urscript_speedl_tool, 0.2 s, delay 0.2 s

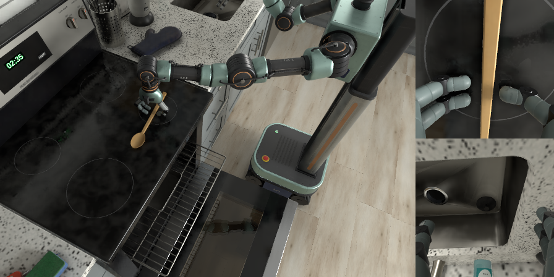R 140 844 1454, -40 90 19, -43 0 -90, 126, tips 0 -75 146, 12 74 147, -12 74 147. L -175 918 727, -3 100 -1, 95 2 -31, 32, tips 0 25 129, 12 -24 130, -12 -24 131. Camera 1834, 4 83 55, 100 -5 0

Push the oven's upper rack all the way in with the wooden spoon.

speedl(in_tool([0.000, 0.000, 0.000, 0.00, 0.00, 0.00]), a=5) # right
rq_move(0) # right
set_thumb([0.000, 0.000, 0.000]) # right
set_index([0.000, 0.000, 0.000]) # right
set_middle([0.000, 0.000, 0.000]) # right
speedl(in_tool([0.000, 0.000, 0.000, 0.00, 0.00, 0.00]), a=5) # left
rq_move(210) # left
set_thumb([0.000, -0.020, 0.000]) # left
set_index([0.000, 0.022, -0.002]) # left
set_middle([0.000, 0.023, -0.001]) # left
